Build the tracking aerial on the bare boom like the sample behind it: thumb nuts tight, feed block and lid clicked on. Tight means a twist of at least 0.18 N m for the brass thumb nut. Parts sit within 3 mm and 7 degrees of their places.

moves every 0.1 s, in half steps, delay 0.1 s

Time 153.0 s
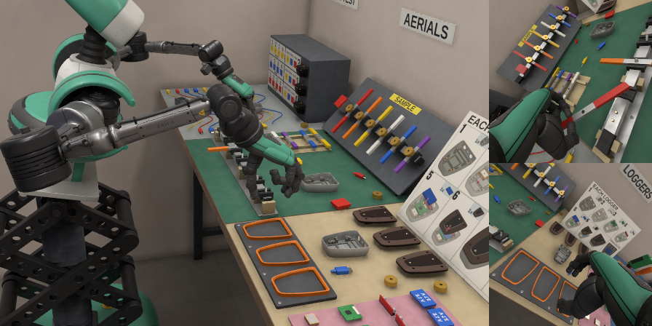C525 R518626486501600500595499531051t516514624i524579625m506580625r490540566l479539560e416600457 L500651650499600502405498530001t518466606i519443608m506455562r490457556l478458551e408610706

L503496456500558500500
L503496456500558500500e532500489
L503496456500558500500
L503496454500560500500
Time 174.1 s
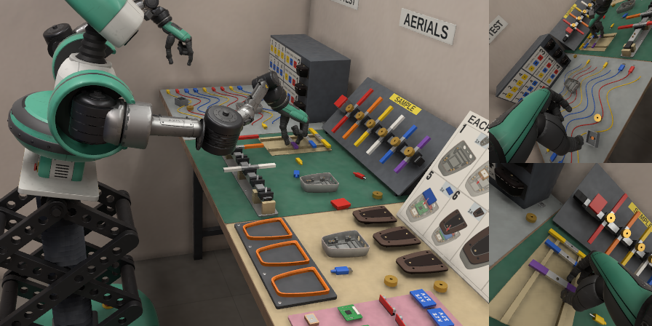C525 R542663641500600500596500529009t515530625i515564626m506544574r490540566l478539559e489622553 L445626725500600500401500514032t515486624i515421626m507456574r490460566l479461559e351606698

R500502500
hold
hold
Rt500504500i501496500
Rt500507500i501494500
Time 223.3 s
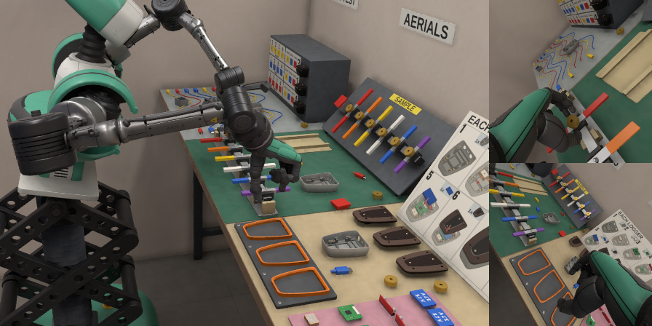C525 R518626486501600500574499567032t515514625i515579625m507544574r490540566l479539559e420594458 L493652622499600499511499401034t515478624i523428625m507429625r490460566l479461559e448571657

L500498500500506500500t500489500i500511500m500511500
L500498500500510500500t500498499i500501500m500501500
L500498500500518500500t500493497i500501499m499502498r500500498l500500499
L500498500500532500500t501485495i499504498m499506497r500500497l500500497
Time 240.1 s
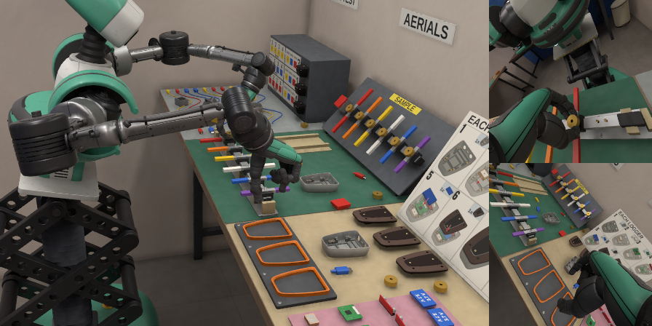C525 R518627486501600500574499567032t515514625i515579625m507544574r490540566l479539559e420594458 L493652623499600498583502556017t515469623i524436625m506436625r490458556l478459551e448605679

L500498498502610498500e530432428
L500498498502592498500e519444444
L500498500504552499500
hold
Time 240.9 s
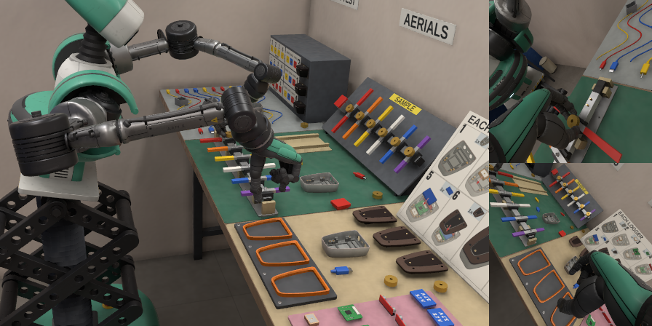C525 R518626486501600500574499567032t515514625i515579625m507544574r490540566l479539559e420594458 L493652622499600499597501477017t516469623i524436625m506437625r490458556l478459551e455594664

L500496502500464500500t500501500i500499500m500499500
L500496502500438500500t501501500i500498500m500499500e490504525
L500496502500412500500t501502500i500498500m500498500
L500498502500392500500t501502500i500498500m500498500e464498561
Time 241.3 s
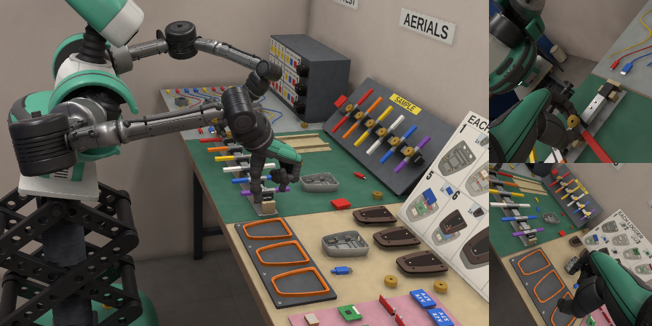C525 R518626486501600500574499567032t515514625i515579625m507544574r490540566l479539559e420594458 L493652622499600499600501502021t515471624i524434625m506435625r490458556l478459551e453595668

L499500504500384500500t500505500i500496500m500495500r500501502l500501501
L497498504500382500500t499505500r500503503l500501503e437490581
L498500502500382500500i500497500r500501506
L498500502500382498500t500502500l501501505e418480574
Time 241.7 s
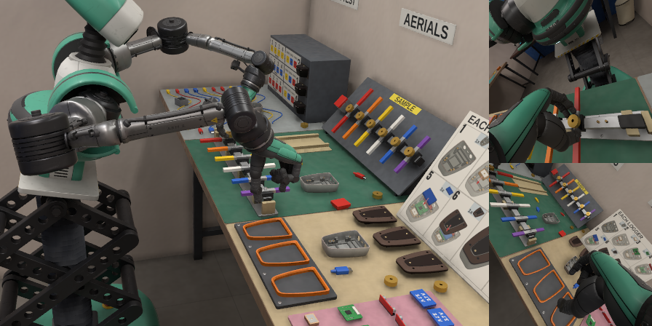C525 R518627486501600500574499567032t515514625i515579625m507544574r490540566l479539559e420594458 L493651623499600500567500575029t516475624i524430625m506430625r490459558l478459552e444594682

L498498502498382498500m500499500r500501503
Re500500500 L496498501498384498500r500500502l500500503e416462548
L496500499498394498500t500501501r500500502l500500502
L498498498500404498500r500500502e444438508
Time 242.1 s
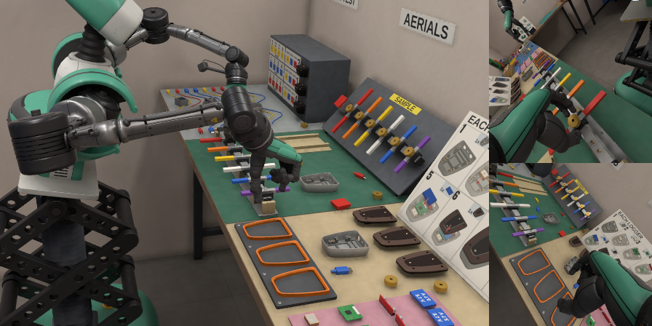C525 R518626486501600500574499567032t515514625i515579625m507544574r490540566l479539559e420593458 L493651623499600500487500599033t515477624i524429625m506429625r490460563l478460557e427588695

L498498498500416498500r500500502
L498498500498428500500l501500501e472416469
L498498500500438500500
L498500500500442500500
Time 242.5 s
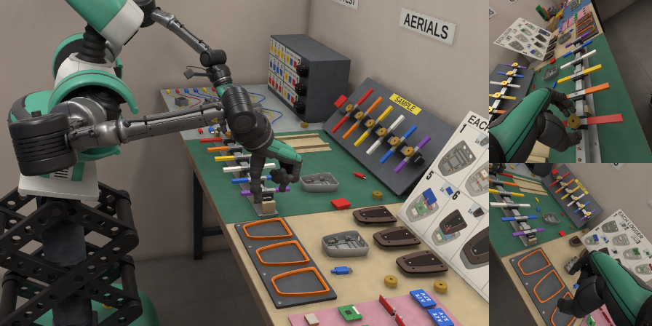C525 R518626486501600500574499567032t515514625i515579625m507544574r490540566l479539559e420594458 L493651623500600500431500573034t515478625i524429625m506429625r490460565l478460559e418574693

L498500500500442500500e495416426
L498500500500442500500e500450449
L500500498500440500500e511490481
L502500498500440500500e519516505
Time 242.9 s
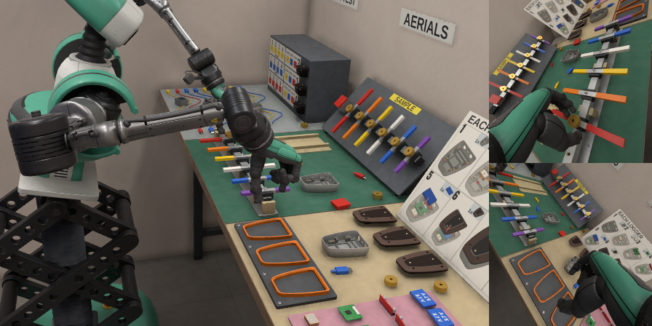C525 R518627486501600500574499567032t515514625i515579625m507544574r490540566l479539559e420594458 L492652623499600500408499538034t515478625i524429625m506429625r490460566l479460559e417558680

L502500500500432500500e535532511
L500500498500410500500e558546505
L500498498500390500500e577538474
L500500498500382500500
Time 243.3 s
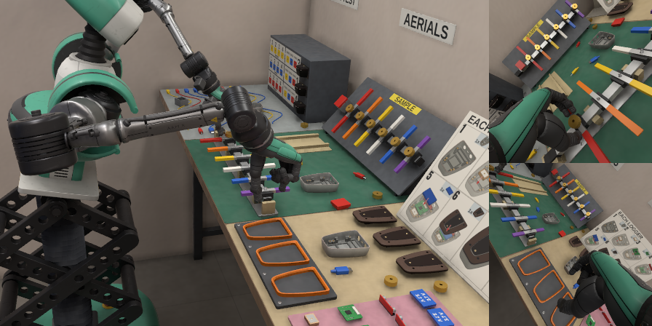C525 R518626486501600500574499567032t515514625i515579625m507544574r490540566l479539559e420594458 L492652623499600500401499486034t515478625i524429625m506429625r490460566l479460559e424564682

L501500496502382500500e573494410
L499502496502382500500
L499502496502382500500e566528427
L500504498500382502500
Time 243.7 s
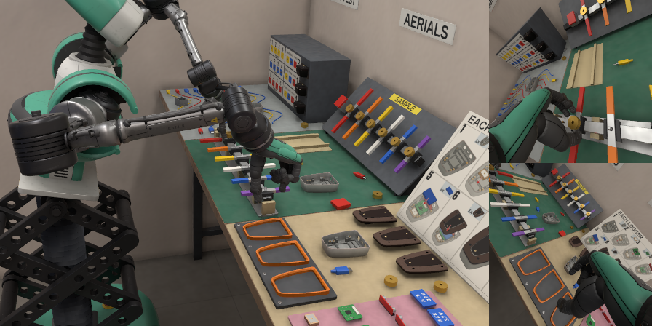C525 R518626486501600500574499567032t515514625i515579625m507544574r490540566l479539559e420594458 L493652622500600499446499416034t515478625i524429625m506429625r490460566l479460559e439565666

L500504500500400502500
L500500500500444502500
hold
L498500500
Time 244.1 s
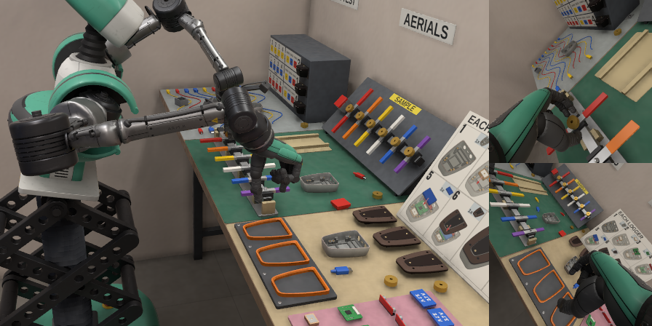C525 R518627486501600500574499567032t515514625i515579625m507544574r490540566l479539559e420594458 L493652622499600500510500401034t515478625i524429625m506429625r490460566l479460559e448572658

hold
Lt500494500i500504500m500504500
L500498500500502500500t500489500i500510500m500510500
L500498500500506500500t500496499i499501500m500501500
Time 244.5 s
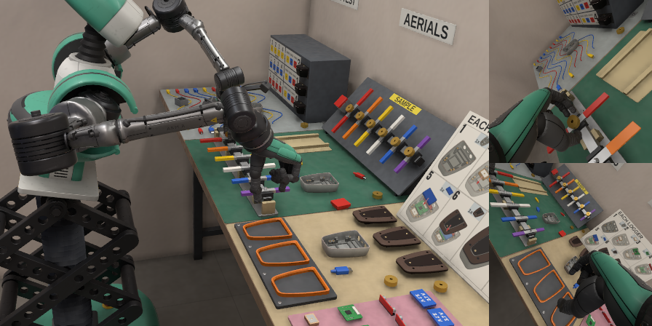C525 R518626486501600500574499567032t515514625i515579625m507544574r490540566l479539559e420594458 L493652622499600499511500401032t515477625i524430625m506429625r490460566l479460559e448572658

L500498500500510500500t501487496i499506498m500506498r500500498l500500499
L498500500500518500500t502476491i498510496m499510495r500500497l500500497
L498498500500534500500t503470488i498515496m499514495
L500498500500558500500t502474490i498513496m499511496r500500497l501500498
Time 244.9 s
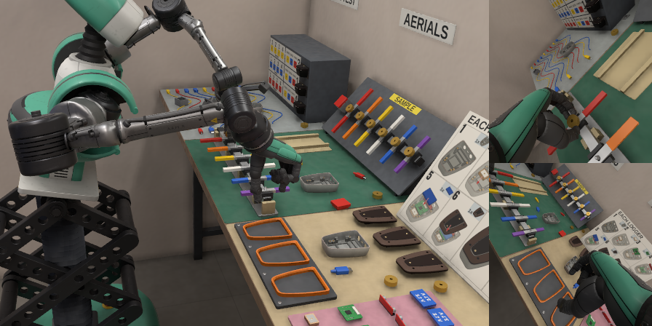C525 R518627486501600500574499567032t515514625i515579625m507544574r490540566l479539559e420594458 L493652622499600500503500400018t516468623i523435625m506436624r490460564l479460558e447571659

L500498502498586500500t502474490i498515496m500511496r500500497l501499498e465480545
L498498502498608500500t502472488i498516495m500512495l500500498
L498500502500618500500t503471487i498517494r500500497l500500498e441492582
L498500502500618500500l500500498
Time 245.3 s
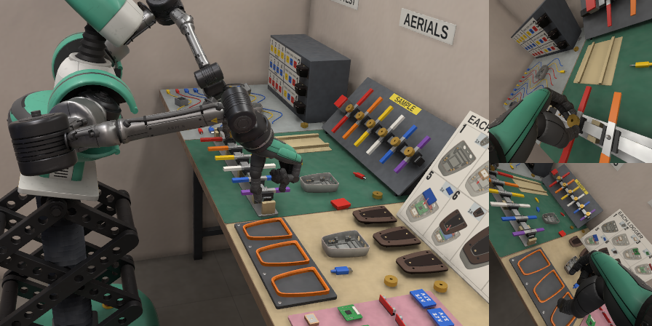C525 R518626486501600500574499567032t515514625i515579625m507544574r490540566l479539559e420594458 L493652622499600499447499415016t516467624i523435625m506437624r490460561l479460555e441568668

L500498502500618500500r500499497l500499498e427520594
L500500502498614500500
L500500502498606500500e434536575
L500500502498598500500r499499499l500499499
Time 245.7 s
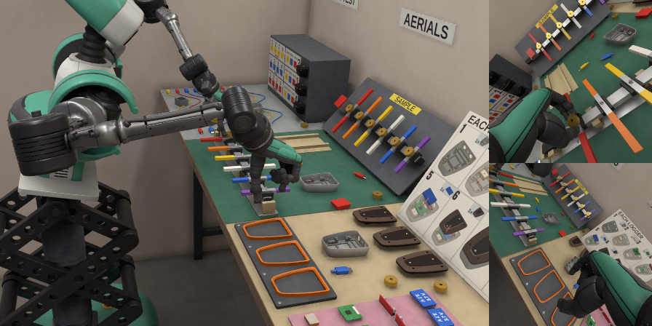C525 R518627486501600500574499567032t515514625i515579625m507544574r490540566l479539559e420594458 L492652622499600500401499485016t516467624i523435625m506437624r491459558l479459552e426572687

L500498500500590500500
L502498500500582500500
L502498498498578500500t502471487r500499499l500500499e493560529
L502498498498578500500e507590531
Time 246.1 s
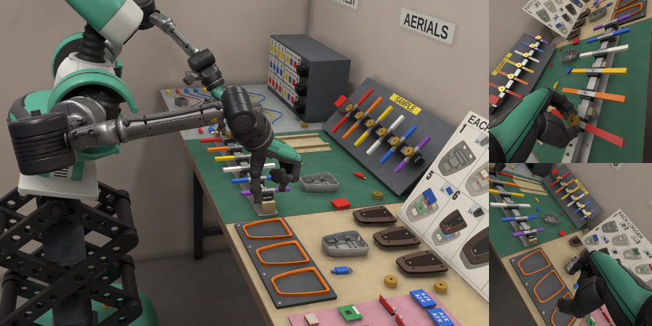C525 R518626486501600500574499567032t515514625i515579625m507544574r490540566l479539559e420593458 L492652623499600500413499550016t516467624i523435625m505437624r490459557l478458552e418580696

L500500500500582500500e519600521
L500498498500588500500e534590503
L500500498500600500500
L502500498500612500500
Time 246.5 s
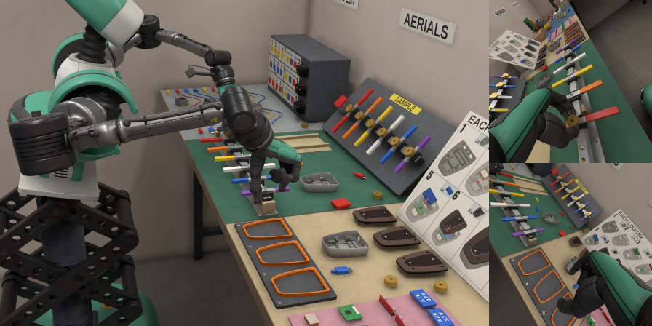C525 R518627486501600500574499567032t515514625i515579625m507544574r490540566l479539559e420594458 L493652623499600500456500590016t515468624i523436625m505437624r490458556l478458551e422599700

L500498498500618500500
L500498498500620500500e585516434
L500500498500620500500
L500498498502620500500e580490415
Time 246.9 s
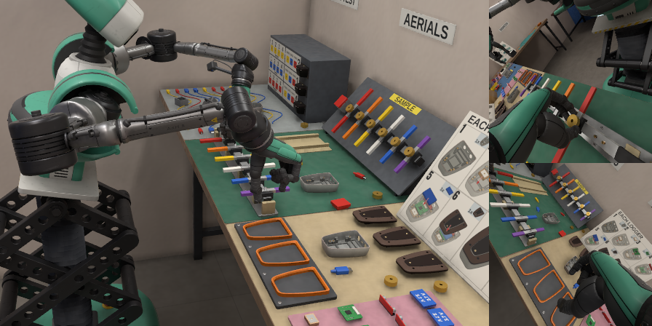C525 R518626486501600500574499567032t515514625i515579625m507544574r490540566l479539559e420594458 L493652623500600499536501593016t515468624i523436625m505437624r490458556l478458551e437606691

L500498498502622500500
L499498496502622500500e556466416
L499498496504620501500e542430415
L498498498504614499500e527432429
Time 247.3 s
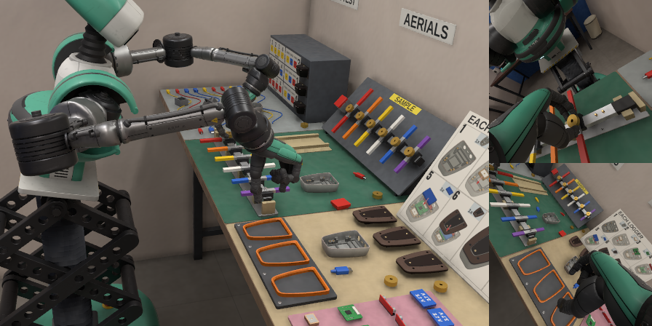C525 R518627486501600500574499567032t515514625i515579625m507544574r490540566l479539559e420594458 L493652623500600497595501531016t515468624i523436625m506437624r490458556l478458551e451603674

L498498500504576499500
L498498500504532501500
hold
hold
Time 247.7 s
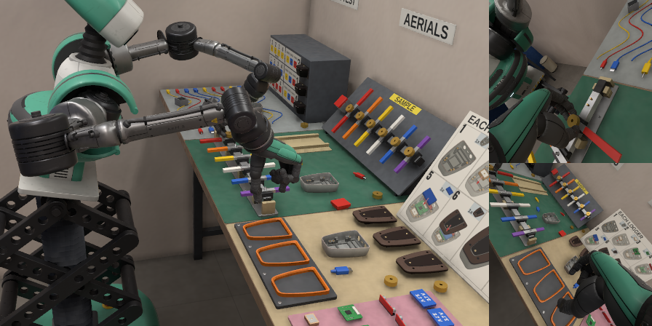C525 R518627486501600500574499567032t515514625i515579625m507544574r490540566l479539559e420594458 L493652622499600498597500477016t515467624i523435625m506437624r490458556l478458551e454595665

L500496502502494498500t501476490i499513495m500509496r500499500
L500496502502486498500t500491498i499505499m500504499
L500496502502464498500t500501500i500499500m500499500r500501500
L500494502500438500500r500501500e488498524
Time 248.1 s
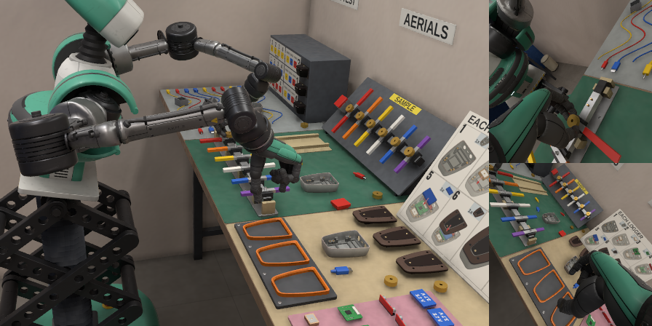C525 R518627486501600500574499567032t515514625i515579625m507544574r490540566l479539559e420594458 L493652622499600499598500481017t515468624i524435625m506437625r490457556l478458551e454595665

L500496502500412500500t501501500i500498500m500499500
L499498504500392500500t501501500i500498500m500498500e464500563
L497500504500384500500t501505500i500495500m500496500r500500501l500500501
L497498504500382500500t500507500i500494500m500494500r500500503l500501504e437492581
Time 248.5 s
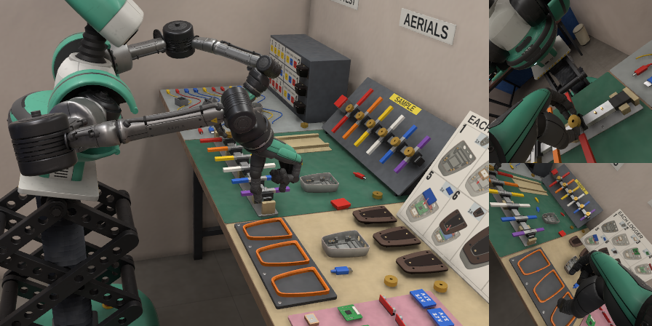C525 R518627486501600500574499567032t515514625i515579625m507544574r490540566l479539559e420594458 L493651622500600500592500540022t515471624i523433625m506434625r490458556l478458551e450595674

L498498502500382498500i500496500m500496500r500501503l500501503
L498498502498382498500i500499500r500501507l501502505e420484575
L498500502498382498500i500501500m501499500r500501505l501500503
Re498502500 L498500502498382500500r500500504l500500503e418464548
